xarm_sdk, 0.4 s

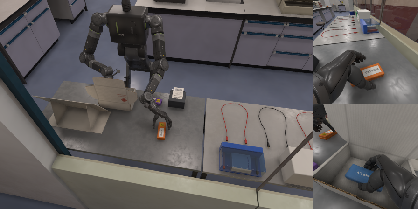R 459 11 34, 5 50 -86, 100 -1 5, 54, tips 15 10 124, 21 79 125, 4 78 125, -12 78 121, -27 77 109. L 688 368 52, 58 9 -81, 8 -100 -5, 88, tips 15 4 124, 21 -99 126, 4 -98 125, -12 -99 122, -27 -94 107. Base. Camera 1490 495 1236, -64 -12 -76, -17 99 -2
right.set_servo_cartesian([459.0, 11.4, 33.6, 176.6, -30.2, 90.9])
right.set_gripper_position(474)
right.move_thumb(15.0, 10.0, 124.4)
right.move_index(21.0, 78.9, 125.4)
right.move_middle(4.4, 78.3, 125.4)
right.move_ring(-12.4, 77.8, 121.4)
right.move_little(-27.4, 76.6, 109.0)
left.set_servo_cartesian([688.0, 367.9, 52.3, -176.3, -35.9, 2.2])
left.set_gripper_position(775)
left.move_thumb(15.4, 3.6, 124.2)
left.move_index(20.9, -99.4, 125.9)
left.move_middle(4.1, -98.4, 125.2)
left.move_ring(-12.4, -99.5, 121.6)
left.move_little(-27.1, -93.8, 107.4)
base.move(0.0, 0.0, 0.0)

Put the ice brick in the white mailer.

right.set_servo_cartesian([459.7, 3.9, 113.6, 176.6, -30.5, 89.9])
right.set_gripper_position(539)
right.move_thumb(14.8, 6.2, 124.5)
right.move_index(20.9, 84.4, 125.5)
right.move_middle(4.5, 83.9, 125.6)
right.move_ring(-12.4, 83.6, 121.4)
right.move_little(-27.4, 84.0, 109.1)
left.set_servo_cartesian([693.3, 368.5, 25.2, -176.2, -36.0, 2.0])
left.set_gripper_position(636)
left.move_thumb(15.4, -6.1, 124.2)
left.move_index(20.9, -92.5, 125.3)
left.move_middle(4.1, -90.6, 125.2)
left.move_ring(-12.4, -91.7, 121.6)
left.move_little(-27.4, -86.4, 108.8)
base.move(0.0, -0.1, 0.0)
